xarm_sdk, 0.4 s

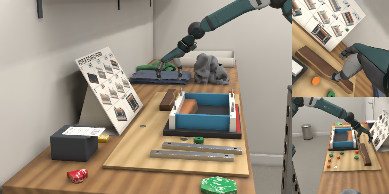R 83 -673 123, 0 0 -100, 1 -100 0, 66, tips 15 6 124, 21 87 125, 4 87 126. Base. Camera 1881 -467 462, -96 -17 -23, -17 99 -1
arm.set_servo_cartesian([82.8, -673.0, 123.4, 179.9, 0.0, 0.6])
arm.set_gripper_position(583)
arm.move_thumb(15.1, 6.4, 124.1)
arm.move_index(20.9, 87.1, 125.5)
arm.move_middle(4.3, 87.4, 125.6)
base.move(0.0, 0.0, 0.0)

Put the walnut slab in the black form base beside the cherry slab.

arm.set_servo_cartesian([74.2, -672.6, 71.2, 179.9, 0.0, -0.2])
arm.set_gripper_position(588)
arm.move_thumb(15.1, 6.4, 124.9)
arm.move_index(20.9, 87.2, 125.5)
arm.move_middle(4.3, 87.5, 125.7)
